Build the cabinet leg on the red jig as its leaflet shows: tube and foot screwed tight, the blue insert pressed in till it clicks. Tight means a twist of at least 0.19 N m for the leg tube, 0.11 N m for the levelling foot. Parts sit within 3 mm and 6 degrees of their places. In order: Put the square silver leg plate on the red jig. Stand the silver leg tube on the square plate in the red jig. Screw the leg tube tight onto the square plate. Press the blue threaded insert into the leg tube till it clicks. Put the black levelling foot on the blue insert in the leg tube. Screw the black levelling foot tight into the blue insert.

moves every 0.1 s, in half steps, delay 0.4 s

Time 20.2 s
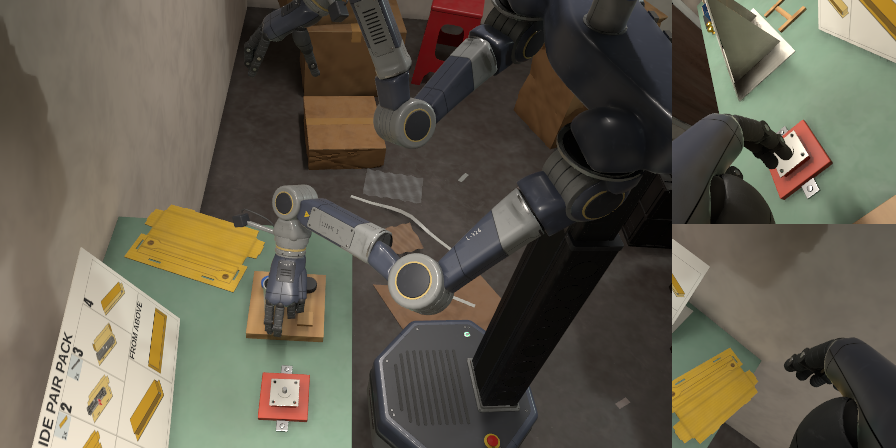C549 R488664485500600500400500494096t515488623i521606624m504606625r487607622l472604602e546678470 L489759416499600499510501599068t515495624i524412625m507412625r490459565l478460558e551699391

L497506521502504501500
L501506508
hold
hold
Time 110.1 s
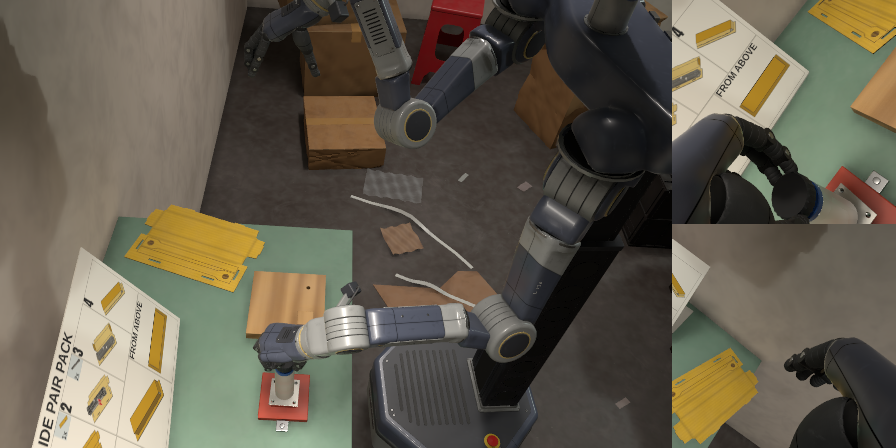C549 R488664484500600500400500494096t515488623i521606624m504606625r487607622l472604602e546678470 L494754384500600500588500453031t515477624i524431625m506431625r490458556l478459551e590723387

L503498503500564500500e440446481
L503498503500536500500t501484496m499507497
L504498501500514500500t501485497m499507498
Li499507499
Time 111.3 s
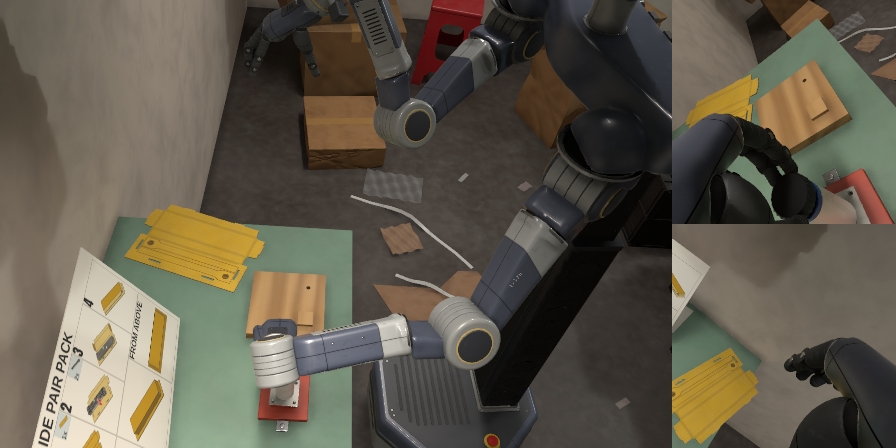C549 R488664484500600500400500494096t515488623i521606624m504606625r487607622l472604602e546678470 L495754384500600500506500400032t514477624i524430625m505431625r490457556l478459551e567704372

L503498503499406502500t501503500m500496500r500501503
L502496501499404502500m501497500r500502507l501502506
L500496503500402500500r500501504
L500498503500402500500r500500504l500500503
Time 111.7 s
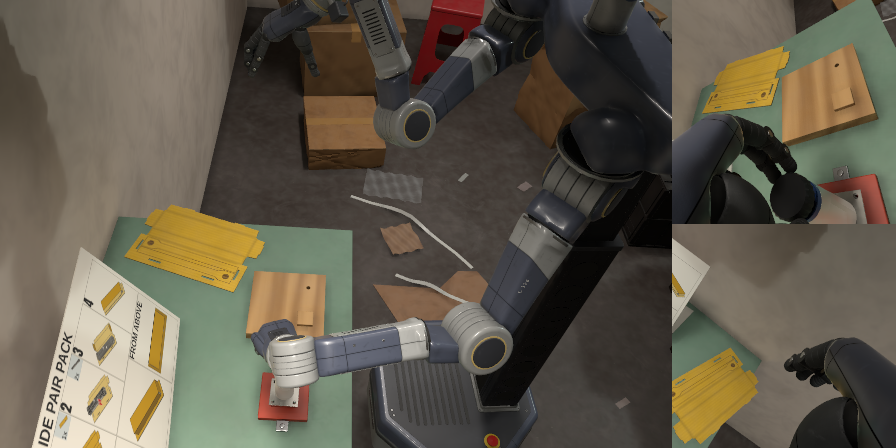C549 R488664484500600500400500494096t515488623i521606624m504606625r487607622l472604602e546678470 L495755384501600500540500408039t514481624i524427625m505427625r490457556l478459551e574710373

L502500501498404499500r500500503l500500502
L502500501498404499500l500500502
L502498504498404499500
L502498504498404499500r500500502
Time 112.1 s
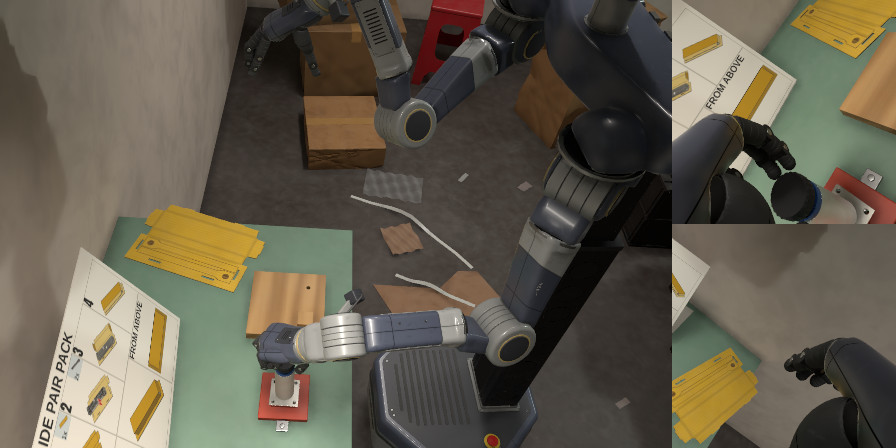C549 R488664484500600500400500494096t515488623i521606624m504606625r487607622l472604602e546678470 L495754384500600501592500460045t515483624i524424625m506423625r490459562l479461557e589722384

L502500501497402500500r500501501e472496505
L502500501497402500500
L502498501498402499500
L502500501500402497500
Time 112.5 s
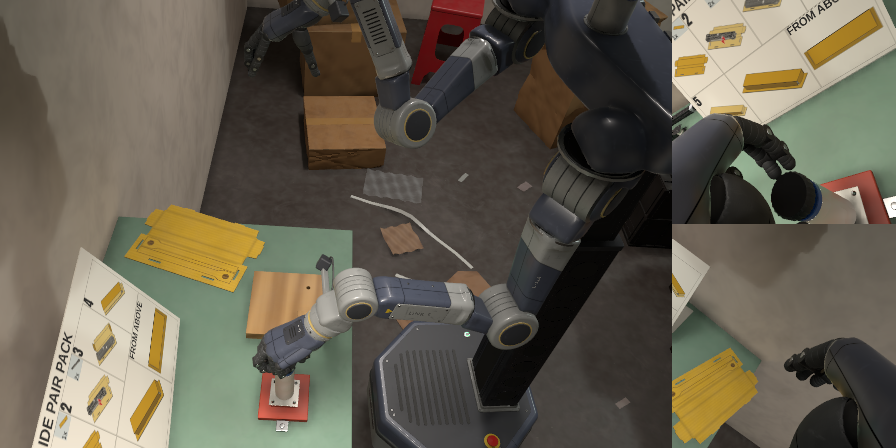C549 R488664484500600500400500494096t515488623i521606624m504606625r487607622l472604602e546678470 L495754384501600501594499533045t515483624i524424625m506423625r490459565l478461559e594727395

L500500503498402499500
L502498504498402499500
L503496503500404497500
L503496503500404497500
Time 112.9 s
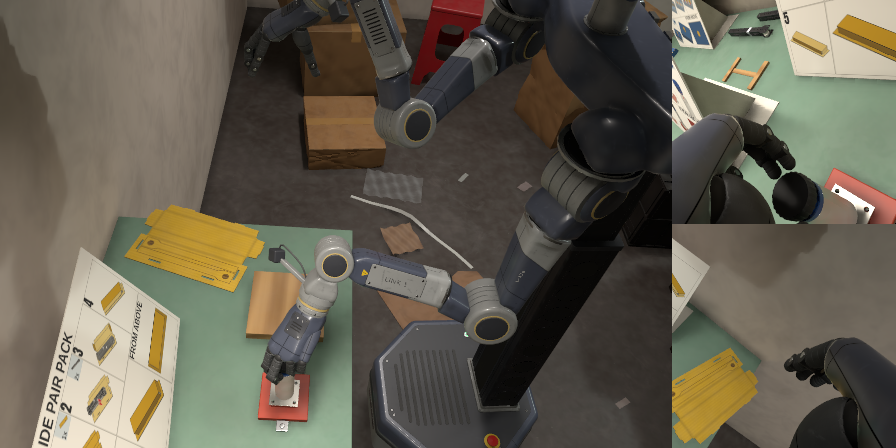C549 R488664484500600500400500494096t515488623i521606624m504606625r487607622l472604602e546678470 L495754383499600501547499589045t515483624i524424625m506423625r490460566l478461559e586725396

L502496504500420497500
L502496504500442500500
L503498503500466500500
hold
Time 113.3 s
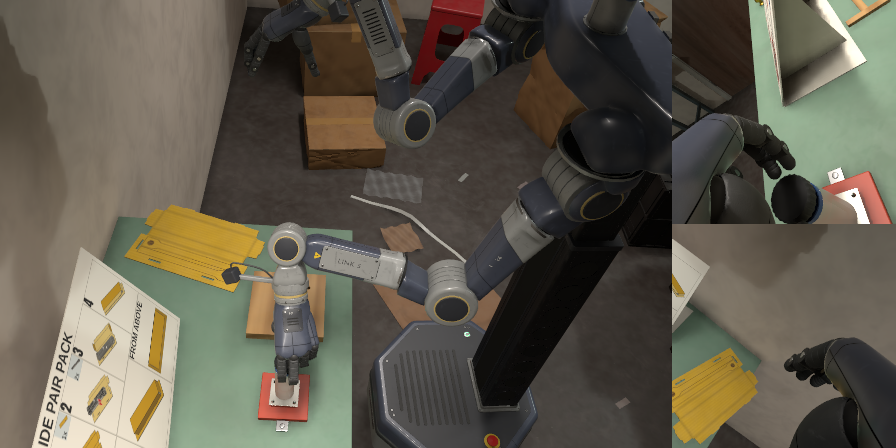C549 R488664484500600500400500494096t515488623i521606624m504606625r487607622l472604602e546678470 L495755383499600500474500596045t515483624i524424625m506423625r490460566l478461559e568717400

hold
hold
hold
hold
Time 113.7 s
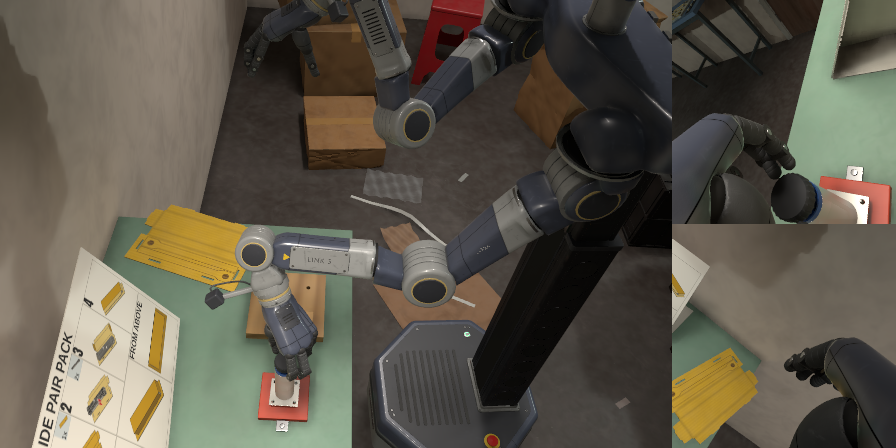C549 R488664485500600500400500494096t515488623i521606624m504606625r487607622l472604602e546678470 L495754384500600500439500580045t515483624i524424625m506423625r490460566l478461559e557709404

Lt500495500i500505500m500504500
hold
Lt500495500m500504500
L504498501500502500500t500496500i500504500m500504500
L504498501500504500500t500501500i500504500m500504500
L503498500500510500500t500498500i499501500m500501500
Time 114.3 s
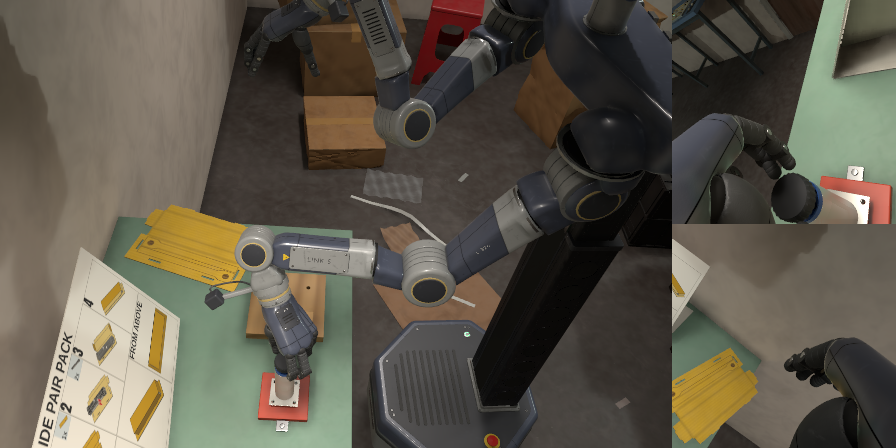C549 R488664485500600500400500494096t515488623i521606624m504606625r487607622l472604602e546678470 L495754384500600500440500580044t515483624i524424625m506424625r490460566l478461559e556709404

L502498501500530500500t501484496i499506498m500505498r500499499l501500499
L502500501500556500500t502470491i498511497m499510496r500500497l501500497e541532480
L503500500500580500500t502468489i498514496m499513495
L503500500502596501500t502471490i498516496m499514495r500500497
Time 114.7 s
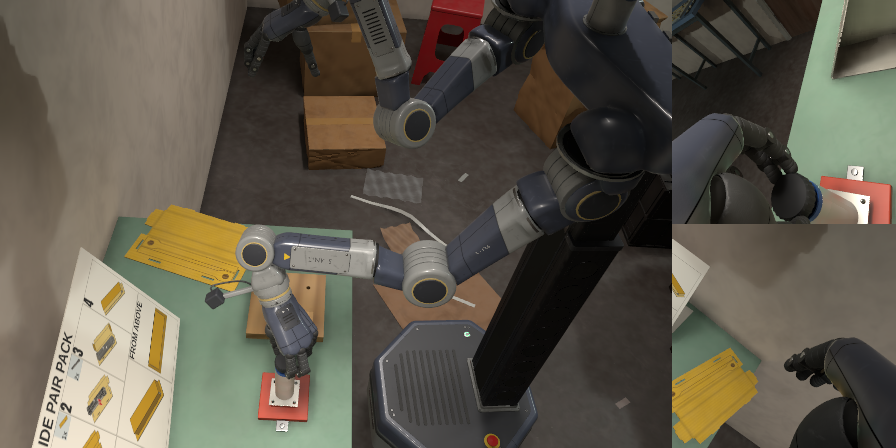C549 R488664485500600500400500494096t515488623i521606624m504606625r487607622l472604602e546678470 L495754384500600500441500581035t515479624i524430625m506429625r490460566l478461559e557709404

L503500500502604501500t502473491i499515496r500500497l500500498
L504500501499606502500t502475492m500513496l500500498
L503500503499606502500t501477493i499513497m500511497r500500497l500499498
L502500501500606500500t501480494i498511497m500509497r500500497l500499498
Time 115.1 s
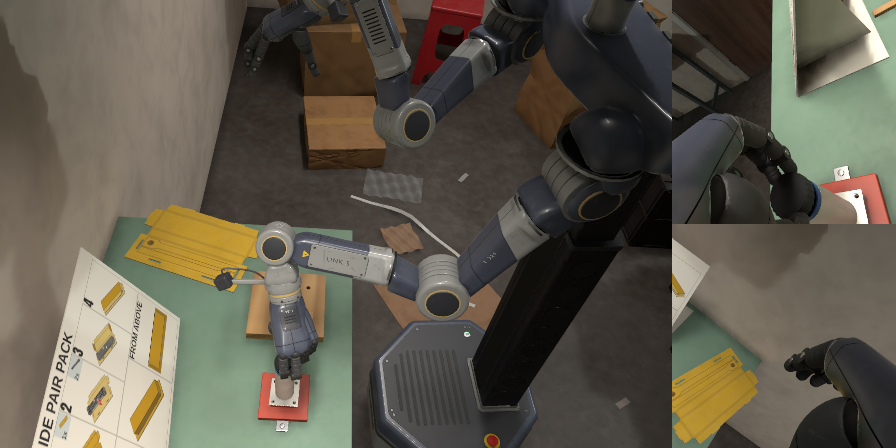C549 R488664485500600500400500494096t515488623i521606624m504606625r487607622l472604602e546678470 L495754384500600500478500597030t516475624i523430625m506430624r491460563l479461557e566716400

L502500501500604500500t500483495i499509498m500508497l500499498
L502500501502600501500t500486497i499508499m500507498r499499498l500499498e541504483
L502500501502600501500t500487497m500506498l500499498
L501500498502602501500t500487497r500499499
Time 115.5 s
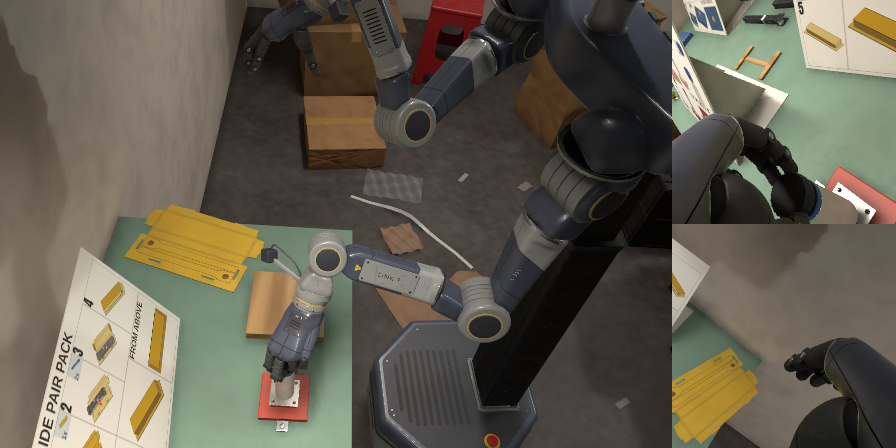C549 R488664484500600500400500494096t515488623i521606624m504606625r487607622l472604602e546678470 L495754384500600500555500584030t516476624i524431625m506431625r491460560l479460554e585725396

L503500500502602501500i499507498r500499499
L503500500502604501500
L502500501501606498500e451458424
L502500501501606498500t500484496i499508498m500507498r500499499
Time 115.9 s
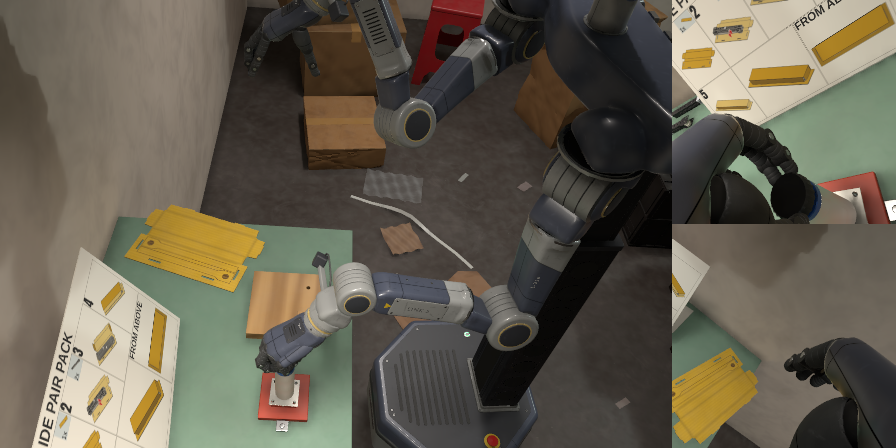C549 R488664484500600500400500494096t515488623i521606624m504606625r487607622l472604602e546678470 L495754384501600500598499520031t515476624i524431625m506431625r490459558l478459552e595726393

L503500500503606500500t501482496i499509498
L502500501503604500500r500499499
L502498501501588498500m500508498
L502498501500564500500e436444482
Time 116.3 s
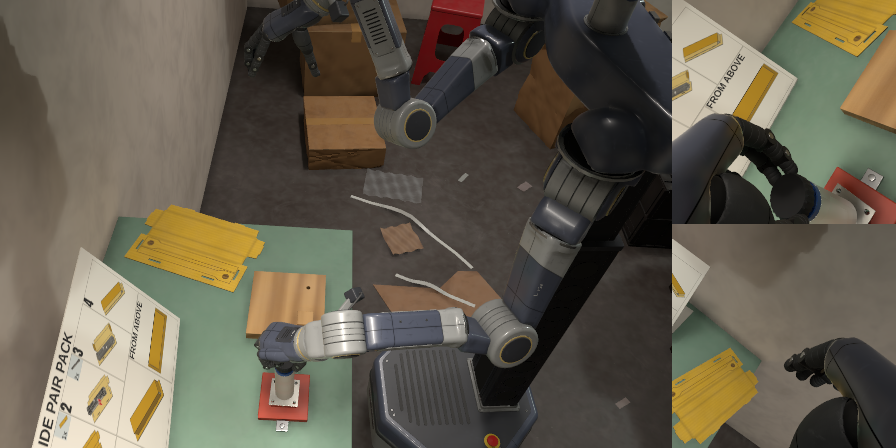C549 R488664484500600500400500494096t515488623i521606624m504606625r487607622l472604602e546678470 L495755384500600499583499444031t515477624i524431625m506431624r490459557l478459551e588721381

L503498503500536500500
L503498503500514500500
Lt501484496i499508498m500507498
Lm500506498
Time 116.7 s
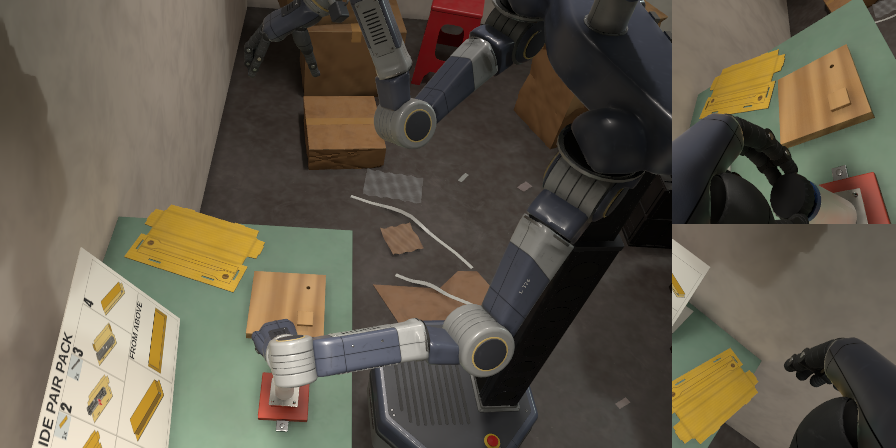C549 R488664484500600500400500494096t515488623i521606624m504606625r487607622l472604602e546678470 L495755384500600500522500402031t515476624i524431625m506431625r490458556l478459551e571707371

Lt500487497i499507498m500505498
L502498501500498500500t500494499i500503499m500502499
L502498501500496500500t500501500i500499500m500499500
L503498503500484500500t500502500i500498500m500498500
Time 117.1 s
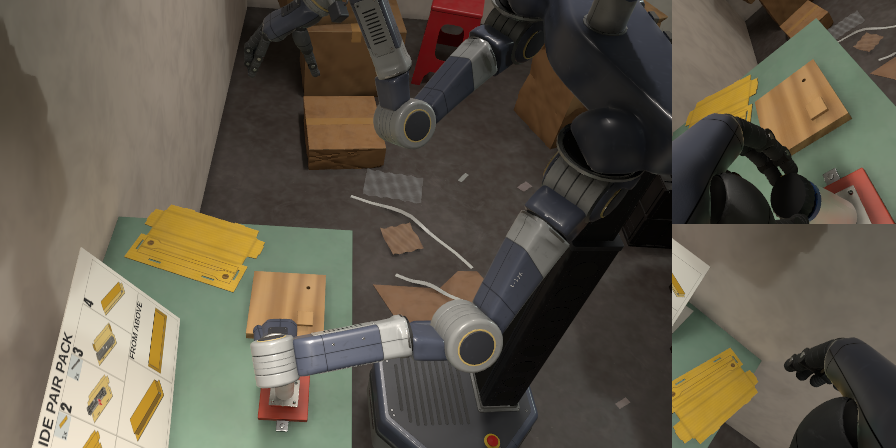C549 R488664484500600500400500494096t515488623i521606624m504606625r487607622l472604602e546678470 L495754384500600500505500400031t515477624i524431625m506431625r490458556l478459551e567703370

L503500503500466500500t500503500i500497500m500497500
L502500501500440500500t500504500i500496500m500496500
L502498501500416500500t501505500i500495500m500495500r500500503l500500502
L503496503500406500500t501503500r500501504l500501503
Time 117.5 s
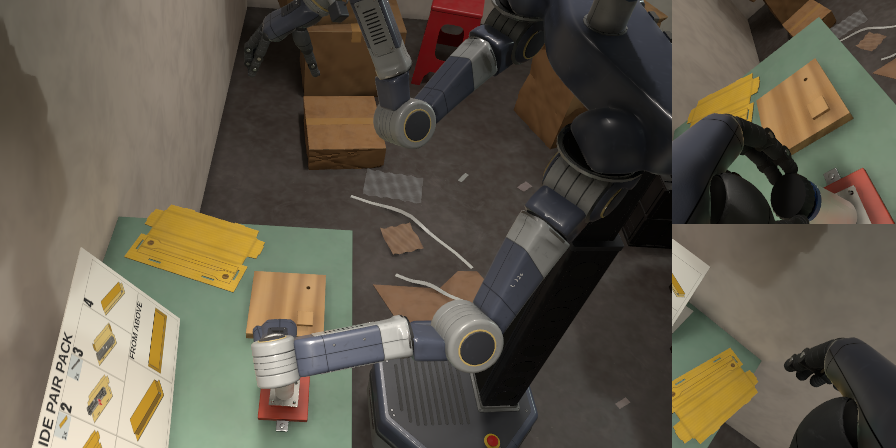C549 R488664484500600500400500494096t515488623i521606624m504606625r487607622l472604602e546678470 L495754384500600500508500400033t514478624i524430625m506430625r490458556l478459551e567703370

L503496503500404500500r500502507l501502506
L502498501500402500500e558544549
L500500503498402499500i500499500r500500504l500500503
L500500503498404499500r500500502l500500502
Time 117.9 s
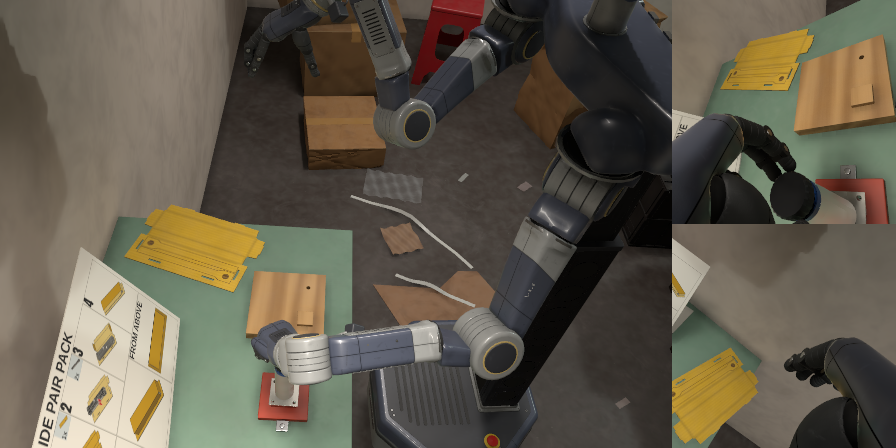C549 R488664484500600500400500494096t515488623i521606624m504606625r487607622l472604602e546678470 L495755384500600500556500417043t515482624i524425625m506425625r490458557l478459552e579713373

L503498503499404502500r500500502l500500502
L503498503499402502500
L503500503498402499500r500500502
L502500501500404497500
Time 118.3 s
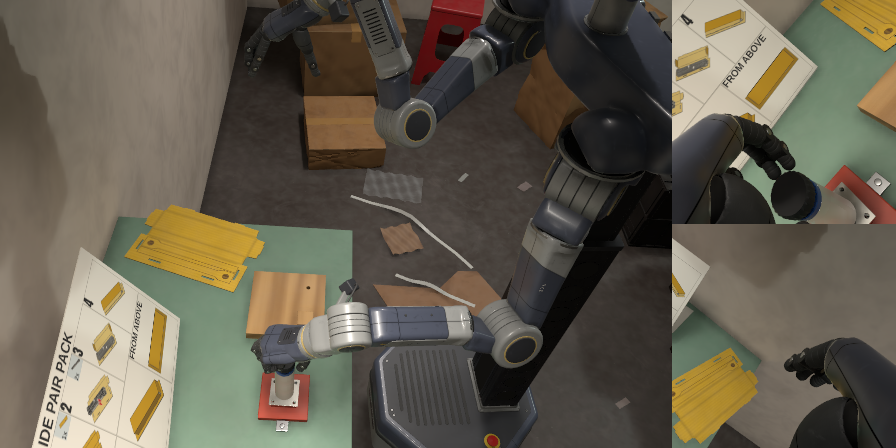C549 R488664484500600500400500494096t515488623i521606624m504606625r487607622l472604602e546678470 L495755384501600501598500478045t515483624i524424625m506424625r490459564l479460557e592723384

L500500503498404499500
L500500503497402497500e431480494
L502500501498402499500
L502498501498402499500
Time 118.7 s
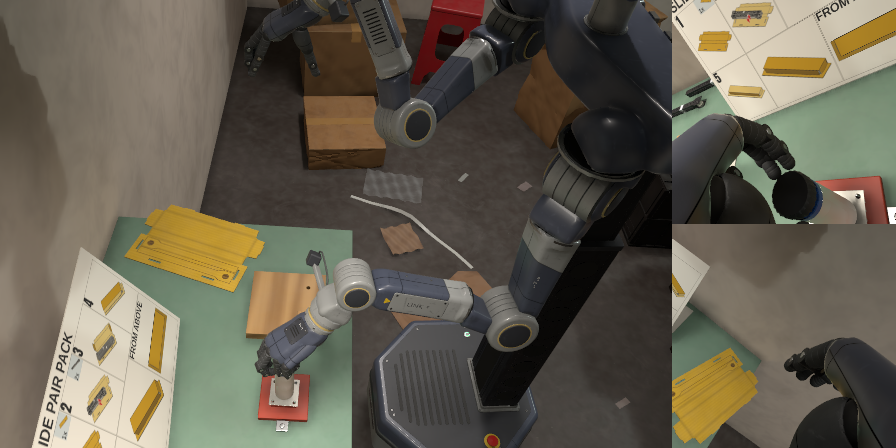C549 R488664484500600500400500494096t515488623i521606624m504606625r487607622l472604602e546678470 L495754383500600501586500550045t515483624i524423625m506424625r490459566l479460559e594726394

L503498503500402497500
L503496503500402497500
L502496504500404497500
L502496504500420497500
